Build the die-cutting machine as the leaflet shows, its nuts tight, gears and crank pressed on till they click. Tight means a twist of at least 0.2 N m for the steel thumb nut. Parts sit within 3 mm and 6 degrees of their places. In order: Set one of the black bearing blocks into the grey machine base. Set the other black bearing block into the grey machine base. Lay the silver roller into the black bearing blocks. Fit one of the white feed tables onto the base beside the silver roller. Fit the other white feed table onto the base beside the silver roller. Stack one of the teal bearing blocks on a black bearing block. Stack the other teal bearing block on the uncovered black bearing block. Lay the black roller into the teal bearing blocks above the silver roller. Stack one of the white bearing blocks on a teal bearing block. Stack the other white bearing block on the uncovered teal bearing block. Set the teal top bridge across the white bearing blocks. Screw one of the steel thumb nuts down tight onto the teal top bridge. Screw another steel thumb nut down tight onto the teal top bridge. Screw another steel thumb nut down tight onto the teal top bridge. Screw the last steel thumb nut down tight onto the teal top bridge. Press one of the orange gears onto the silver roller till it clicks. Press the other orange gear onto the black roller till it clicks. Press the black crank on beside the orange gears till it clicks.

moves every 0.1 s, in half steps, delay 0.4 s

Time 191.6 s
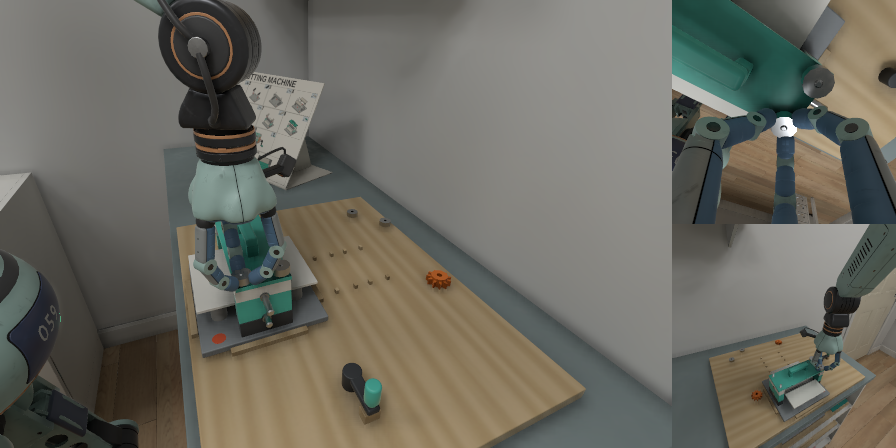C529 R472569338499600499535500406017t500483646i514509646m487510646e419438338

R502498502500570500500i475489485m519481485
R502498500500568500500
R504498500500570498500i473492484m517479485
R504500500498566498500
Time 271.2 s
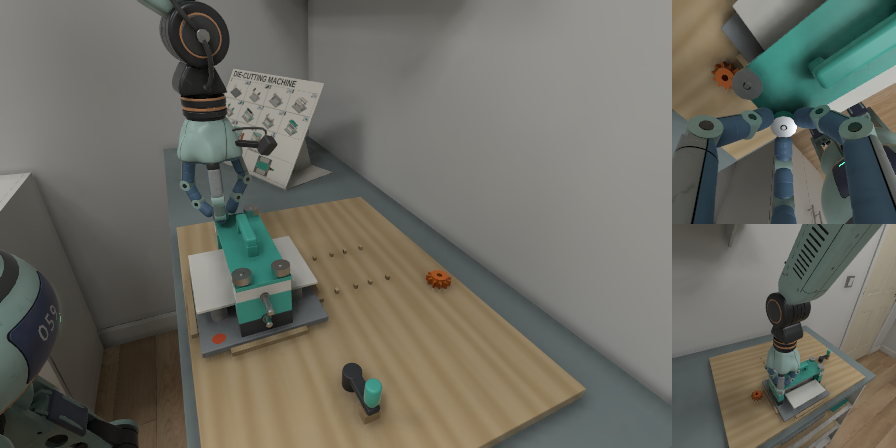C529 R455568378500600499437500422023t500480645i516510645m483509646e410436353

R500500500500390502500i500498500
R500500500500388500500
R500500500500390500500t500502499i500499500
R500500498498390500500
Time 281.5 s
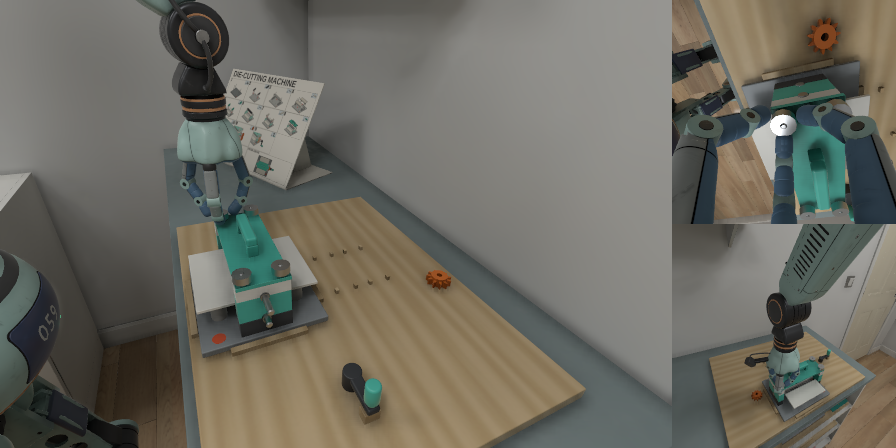C529 R455568378500600500594500466025t500477647i519511647m485509647e410436352

R500498502500550498500
R500498502500550498500
R500498502500550500500
R500498502500550500500
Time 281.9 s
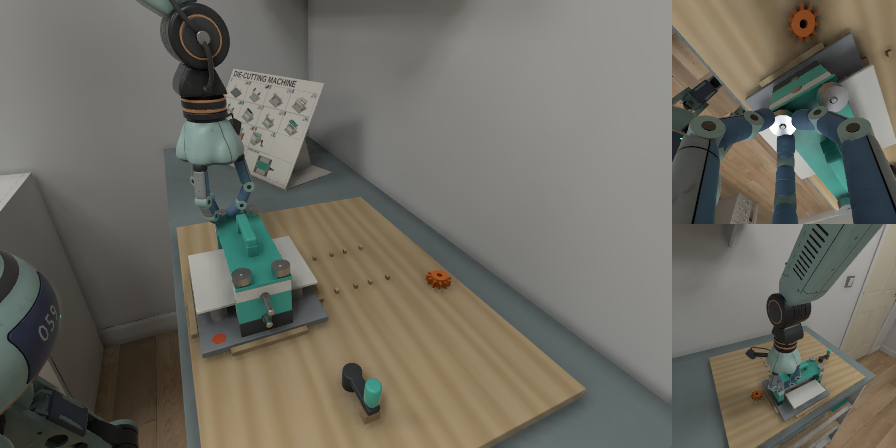C529 R455568378500600499575500434017t500482645i514509644m488509646e411436353

R500498502500550500500
R502498502500550500500
R502498502500550498500
R502498502500550498500
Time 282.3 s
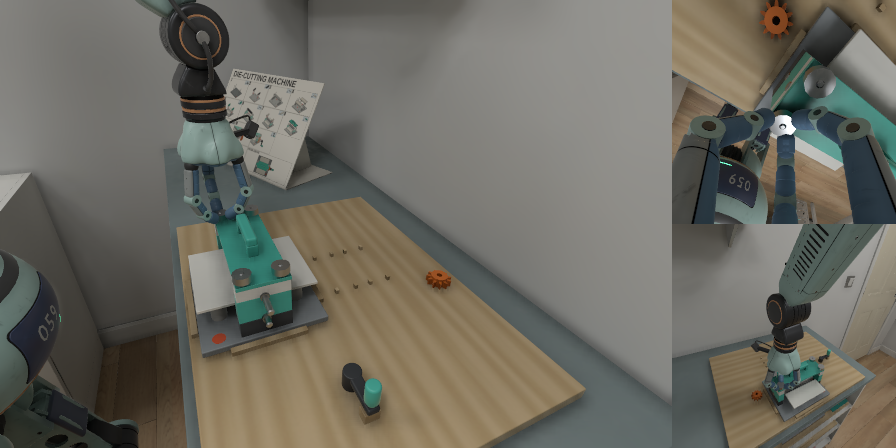C529 R455568378500600499546499411017t500482645i514509644m488509645e411436353

R502498502500550500500m521484485
R502498502500550500500
R502498502500550498500
R502498502500550498500
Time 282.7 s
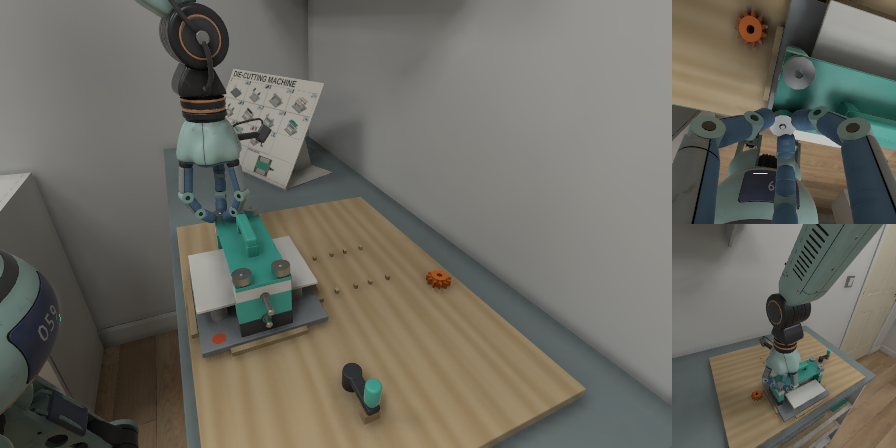C529 R455568378500600499510499401017t500482645i514509644m488509645e411436353

R504498502502550498500
R504498502502550500500
R504498500500550500500m520482485
R504498500500550500500
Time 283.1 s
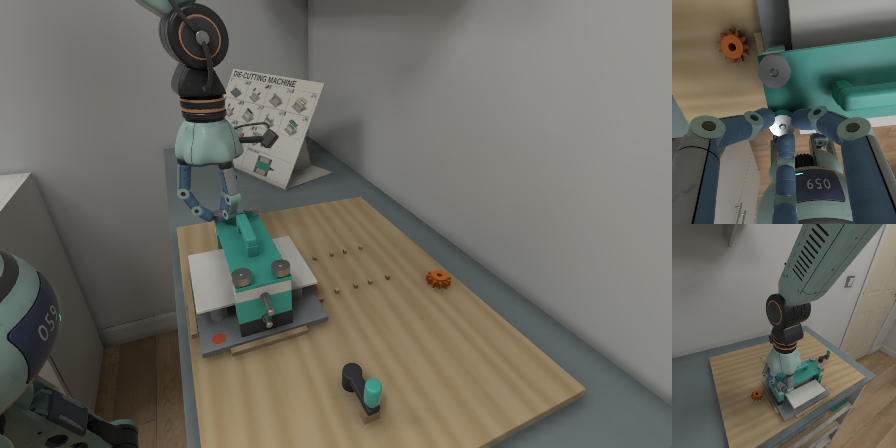C529 R454568378500600499473499404017t500482645i514508644m488509645e411436353

R504498500500550498500
R504498500500534498500
R506498501500514500500i478491487m517480485
hold
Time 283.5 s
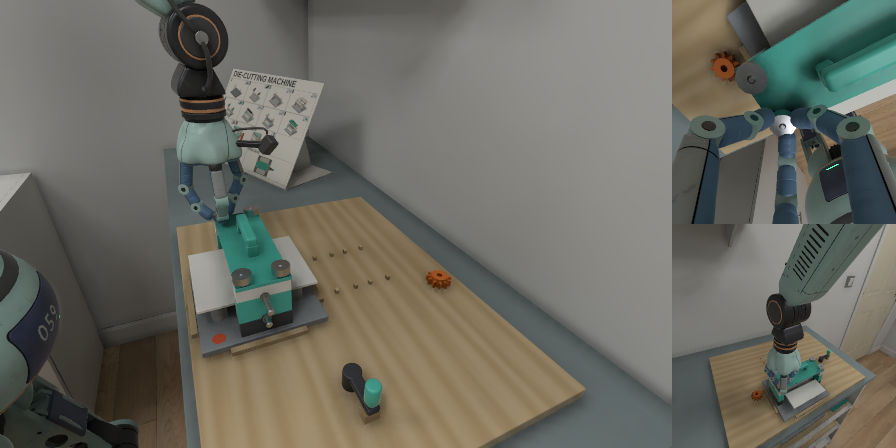C529 R454568378500600499444499417017t500481645i515507644m489510645e411436353

hold
R502500500500500500500i477492487m516479485
hold
hold
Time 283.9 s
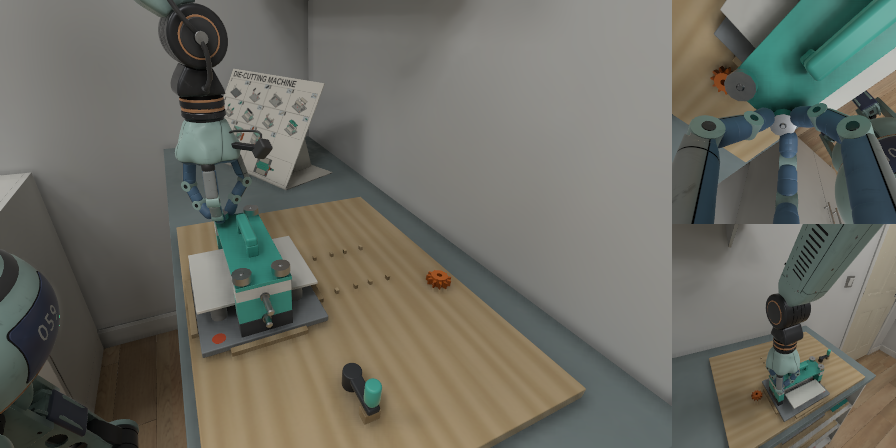C529 R454568378500600499426499433017t500481645i516506645m490511645e410436353

Rt500517491i477493487m515478485
R500500500
hold
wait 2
R504500500500498500500t500514493i482493490m514483488
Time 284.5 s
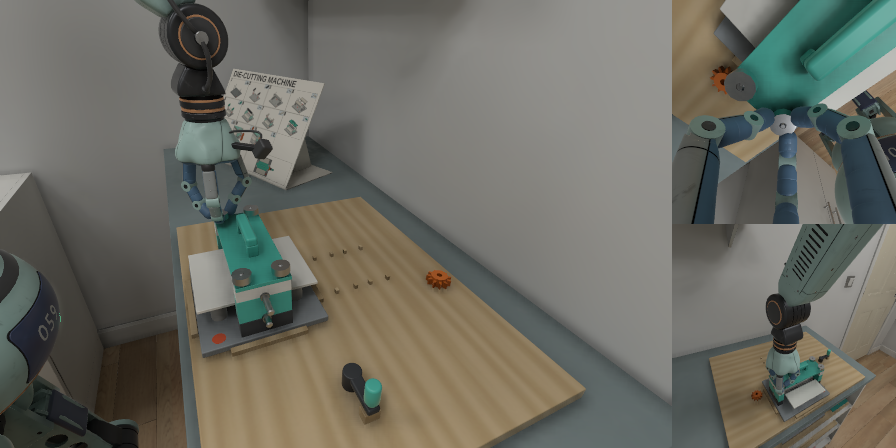C529 R454568378500600499426499433017t500481645i516507645m490510645e411436353

R506498499500494498500t500506498i492498497m505493497
R506498499500484498500t500499500i501500500m499500500
R506498501500470500500t500497500i503501500m498501500
R504500500500438500500
R502500500500406500500i501500500
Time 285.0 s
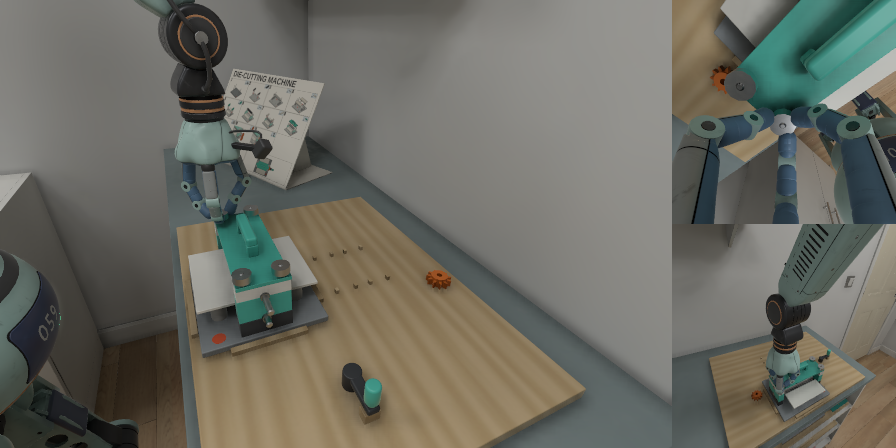C529 R454568378500600499427499432017t500481645i515507645m490510645e410436353

R500500500500392500500t500502500m502499499
R500498500500390500500t500502500m502499499
R502500500500390500500
R502500500498388502500m503499498
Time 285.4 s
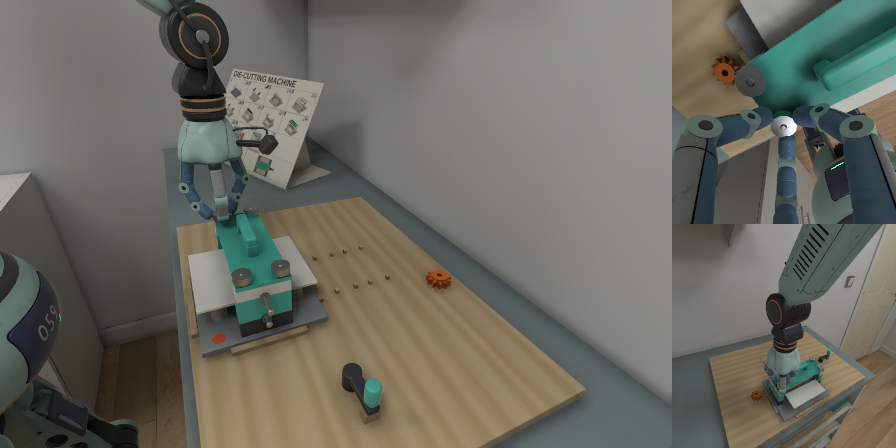C529 R455568378500600499440500420023t500479645i517508645m486512647e410436353

R500500500498390502500m503499498
R500500500500390500500
R500500500500390500500m504500499
R500500500500396500500m505500499
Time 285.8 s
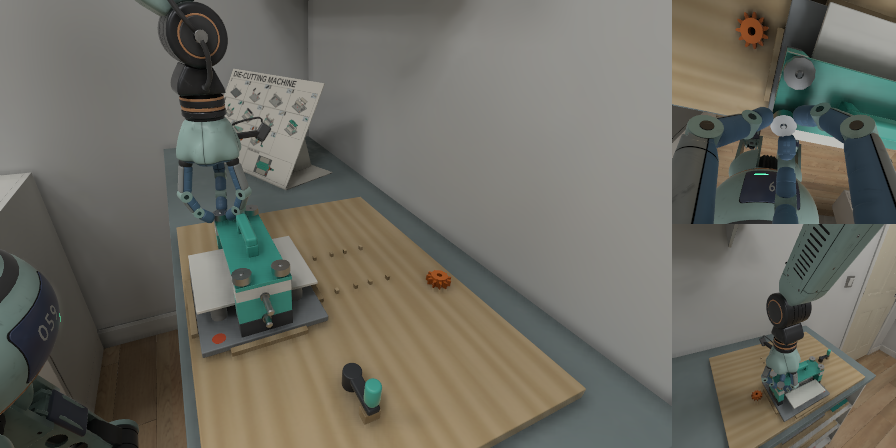C529 R455568378501600500525500403023t500480645i518508645m486512646e410436352

R500500500500434502500
hold
R502500500500496500500
Ri500499499
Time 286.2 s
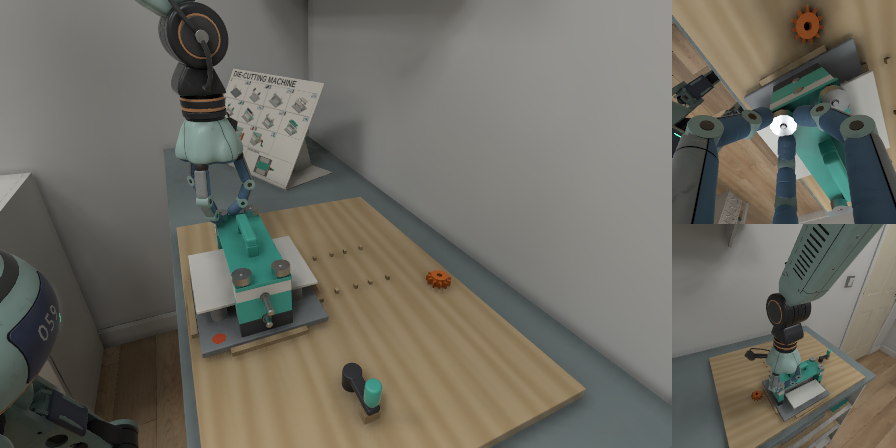C529 R455568378501600499588499452022t500480645i518509645m487511645e410436353

R500500502
R500500502500502500500t500497501i497500501m498498500
R500500500500504500500t500498501i499502501m498497500
R500500500500508500500t500506498i492498497m508492496
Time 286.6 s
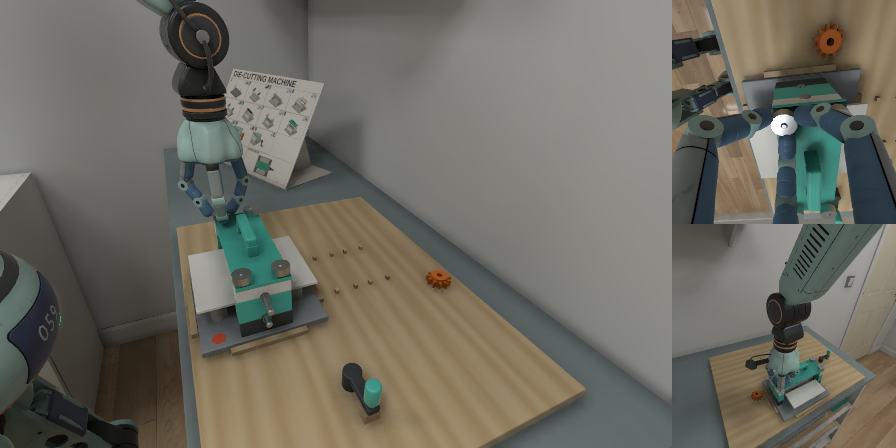C529 R455568378500600499598500479022t500480645i518509645m487511646e410436352

R500500500500518500500t500515493i483492490m518488489
R500500500500528500500t500519491i478488486m523486485
R500500500500532500500t500511495i485493492m516490490
R500498500500534500500m514489491
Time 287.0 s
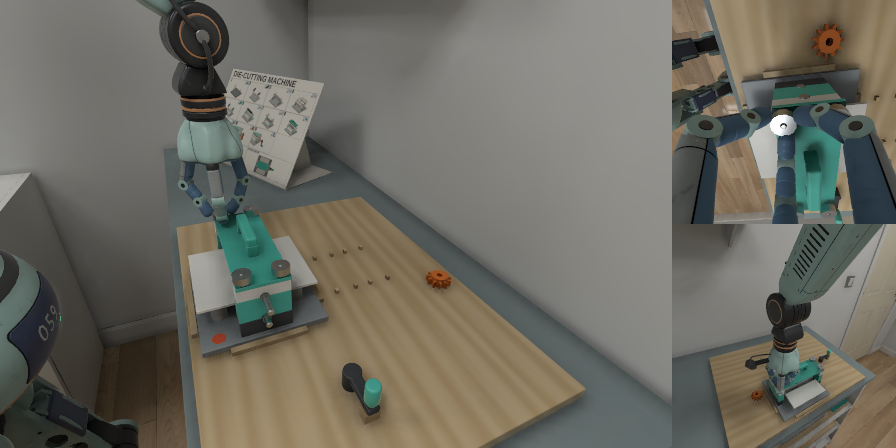C529 R455568378500600499598500478024t500478646i517509646m485510646e410436352

R500498500500534500500i485496493
R500500502500534500500t500512495i482495491m515486490
R500500502500534500500t500514494i479494489m517484488
R500498502500534498500t500515492i477493487m518482485
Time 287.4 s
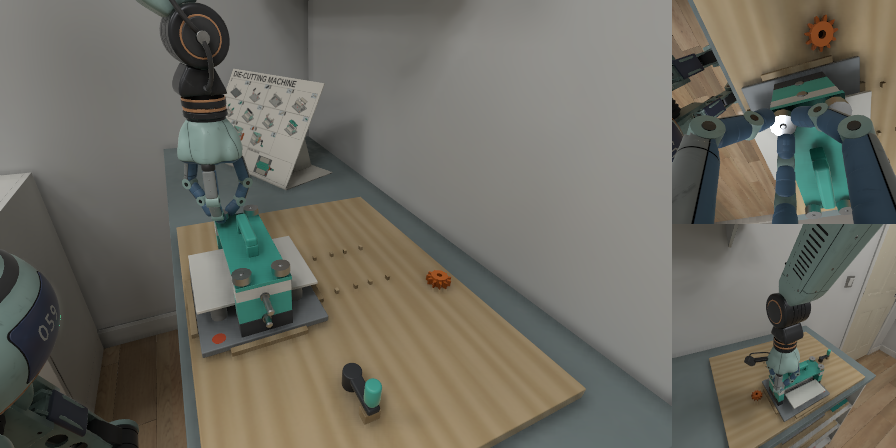C529 R455568378500600499592500461018t500482645i517506644m488510645e411436353

R500498502500534498500i477494487m517481486
R500500502500534500500m516480486
R502500502500526500500t500515492i476495487m514479486
R502498502500516500500
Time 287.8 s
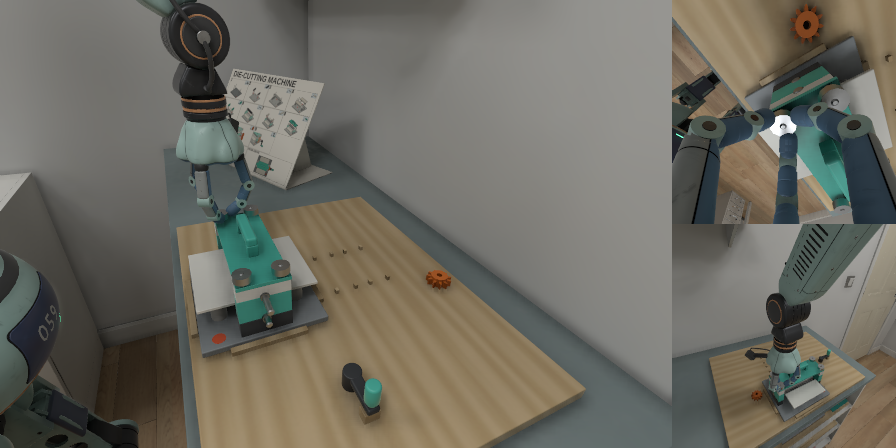C529 R455568378500600499581500442018t500482645i517506645m490511645e411436353

R502498502500514500500i476497487m513477486
R500500500500500500500i476498487m512476486
hold
Ri475498488m512475486
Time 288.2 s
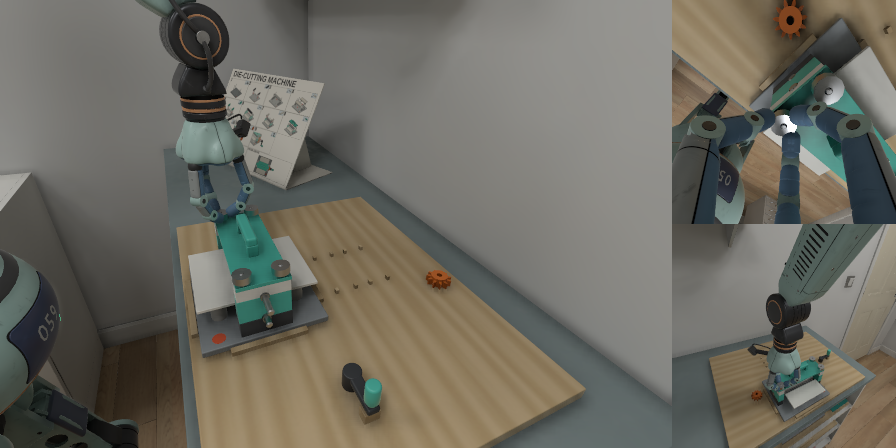C529 R455568378500600499565499424017t500482645i517505644m492513644e411436353

hold
Rt501516492i476498488m511474486
Rt501514493i480497490m514480487
Rt500506497i491499496m505491496
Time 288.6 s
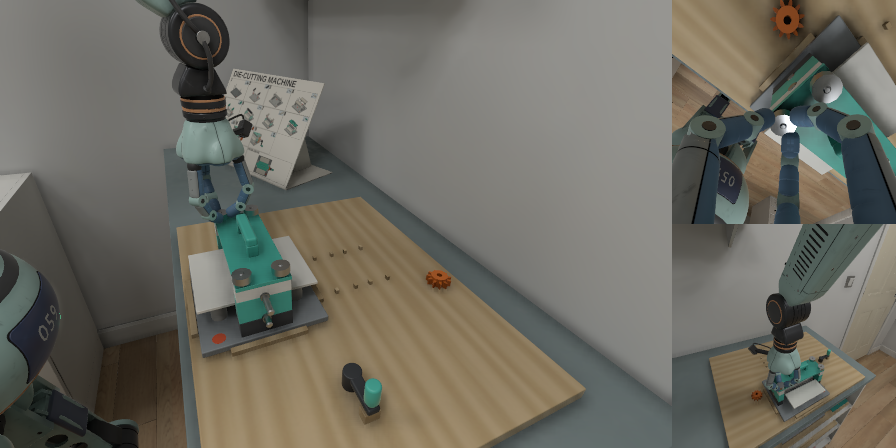C529 R455568378500600499563499422017t500482645i516506644m492512644e411436353

R500498502t500499500i501499500m500501500
Rt500497500i503501500m497501500
R500496502500500500500t500495500i504502500m496501500
R500476502498494502500t500486501i511508501m483506501
R502456504496486504500t500489501i511508502m480507501
R505460509491464509500t500492501m484503501
R509480517487442515500m493499501
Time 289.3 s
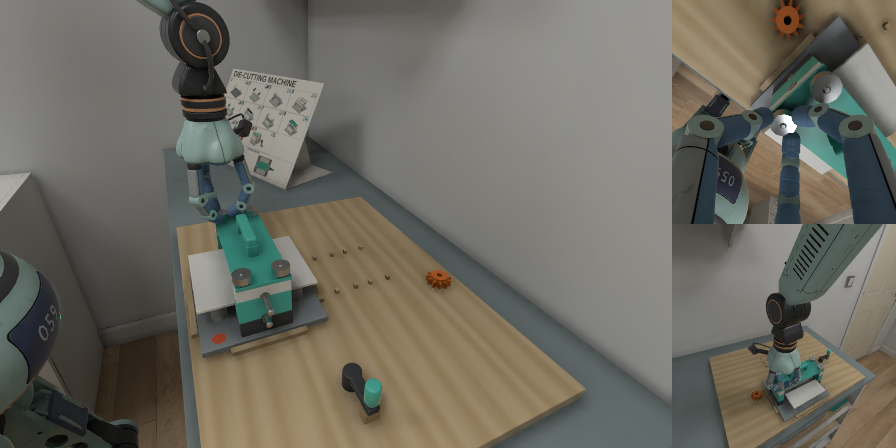C529 R455568378500600499562499422021t500480645i517507645m490514645e410436353

R512496523484430519500i502502500
R512502523484426521500i501501500
R510504523484426523500
R508504521484428523500
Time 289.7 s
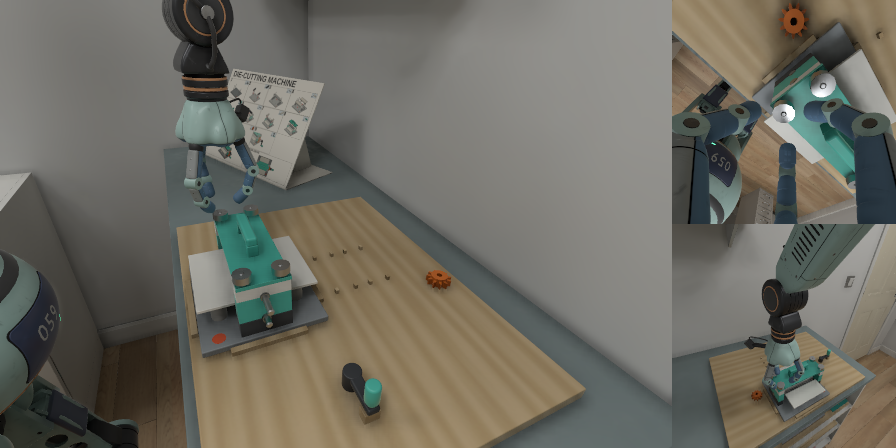C529 R455562379498600497569499428046t500468646i526514646m475519646e408434352

R510506521484428525500
R510506523484428527500
R510506523483430529500
R510506523483432531500
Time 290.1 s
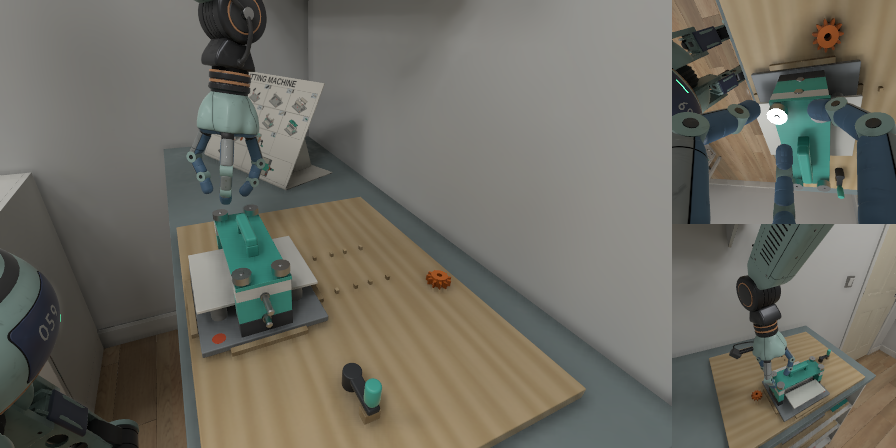C529 R457561383489597480597507478050t500467646i529516646m471517647e414439359

R508512525481430532500
R508516523481432532500
R510522523479434534500
R510528523479434536500
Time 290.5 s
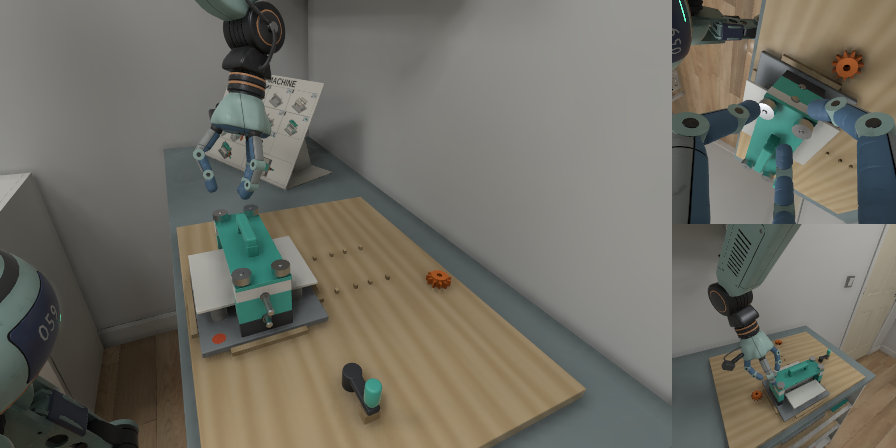C529 R459561387486591461592527528050t500467646i529516646m471517647e420446369

R508532525476436538500
R508534525474440538500
R506550519479450532500
R505568512486466525500
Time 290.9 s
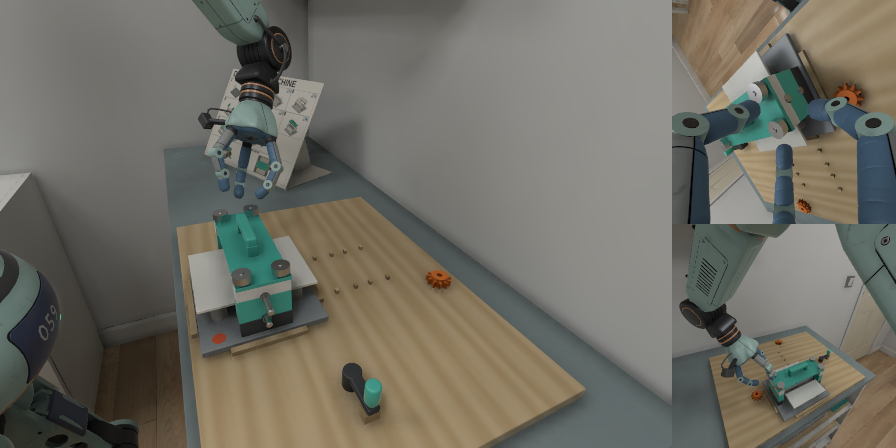C529 R461564392489580441557553562050t500467646i529516646m471517647e425457381

R503566506491482513500
R502552502
R500530500500498500500
R498512500
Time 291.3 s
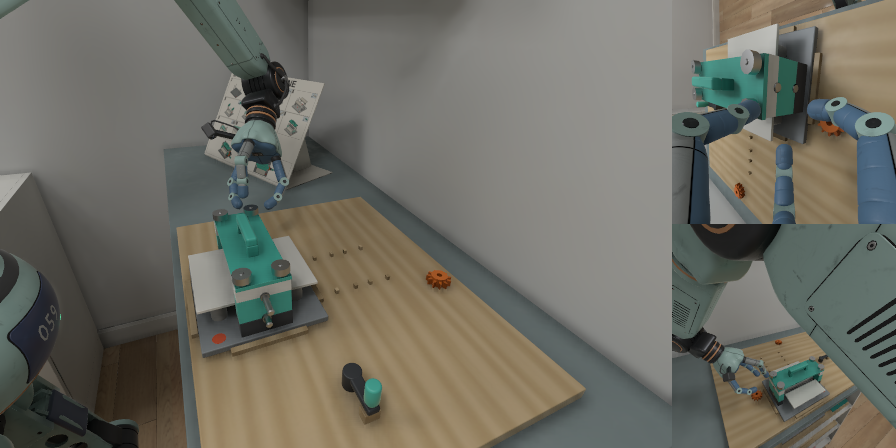C529 R464572397498567426510574566050t500467646i529516646m471517647e427470393

hold
R500500500
hold
R502512500502502500500
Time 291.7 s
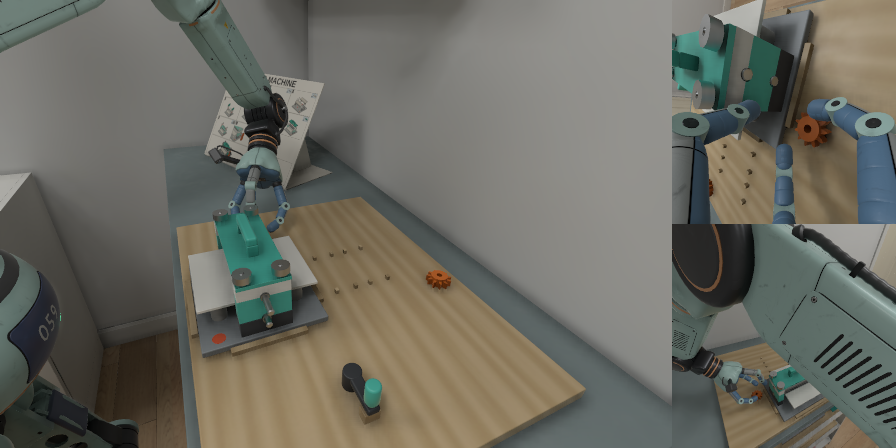C529 R464583397500563423500577563050t500467646i529516646m471517647e429480399

R500524498
R500528498
R500524500
R500514500
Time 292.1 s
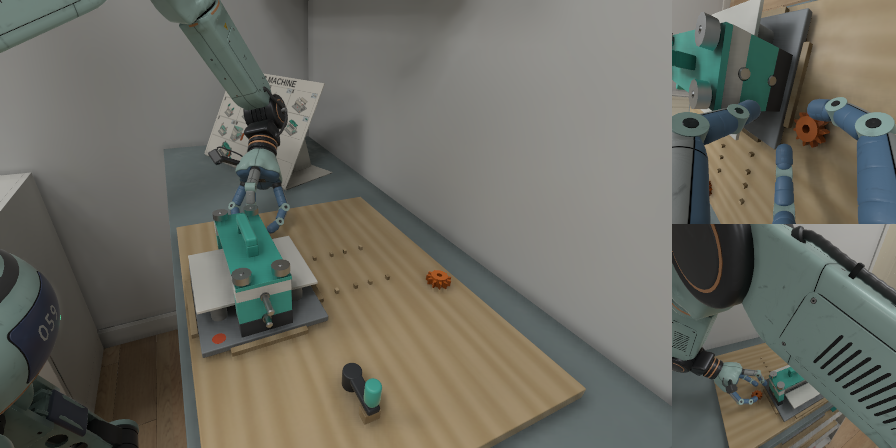C529 R464584397500564423500577564050t500467646i529516646m471517647e429480399

R500506500
hold
hold
Rt500503500i497499500m503498500
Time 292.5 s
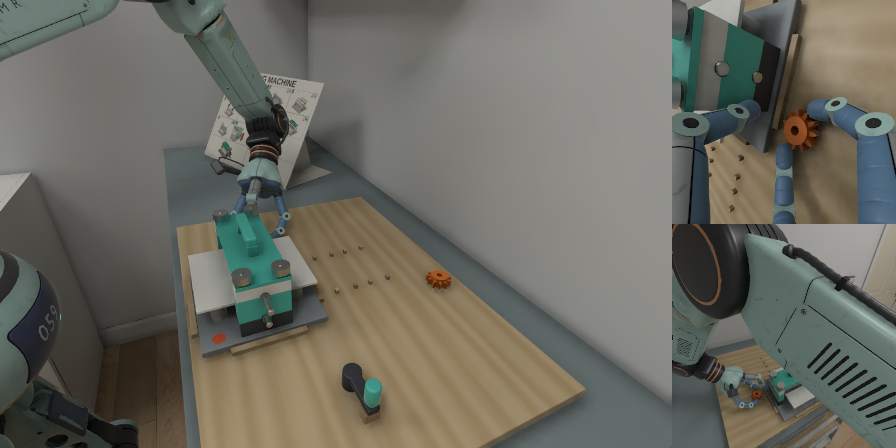C529 R464589397499564423501577564050t500467646i529516646m471517647e431484400

R500502502t500511500i490495500m511494500
Rt500511500m511494500
R500502502t500511500i490494500m511493499
R500502502t500512500i501502500m500501499
R500498502i498501499m502500498
R500478500t500500499i492498497m509497497
